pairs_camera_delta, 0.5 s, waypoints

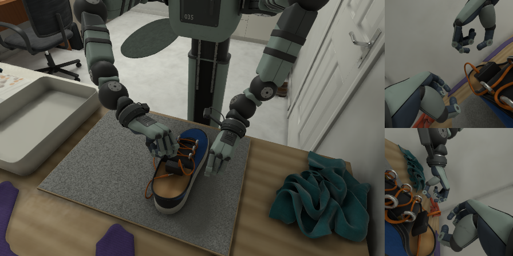R -63 75 531, 26 94 21, 80 -9 -59, 7, tips 14 25 90, 15 53 91, 6 36 62, -8 34 55. L 38 114 547, -36 90 25, 23 -18 96, 7, tips 15 -25 91, 15 -54 92, 5 -36 62, -8 -34 55. Base. Camera 582, 3 -71 -71

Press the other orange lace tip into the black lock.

R: position x=-8 y=+14 z=+7 rotation rx=+22.5 ry=+18.3 rz=+2.3 grip=+1 thumb thumb_x=+0 thumb_y=-1 thumb_z=+0 index index_x=+0 index_y=-1 index_z=+0 middle middle_x=+0 middle_y=+0 middle_z=+0 ring ring_x=+0 ring_y=+0 ring_z=+0 | L: position x=+0 y=+1 z=+0 grip=-1 thumb thumb_x=+0 thumb_y=+0 thumb_z=+0 index index_x=+1 index_y=+0 index_z=+0 middle middle_x=+0 middle_y=+0 middle_z=+0 ring ring_x=+0 ring_y=+0 ring_z=+0 | base forward=+0 left=+0 turn_left=+0.0
